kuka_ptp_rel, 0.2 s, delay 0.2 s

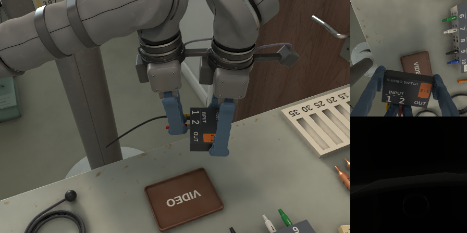R joints 91 6 -71 73 -143 126 138, 590 48 189, 10 9 -99, 89 -46 5, 9. L joints 94 19 -77 65 -138 132 59, 633 110 186, -2 -4 -100, 86 -51 0, 89. Camera 967 -157 666, -60 32 -73, 48 88 -1

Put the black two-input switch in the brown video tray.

R: PTP_REL {A1 0.03, A2 -0.73, A3 0.02, A4 -1.11, A5 0.04, A6 -0.52, A7 -0.34}
R: GRIP(7.6)
L: GRIP(79.2)
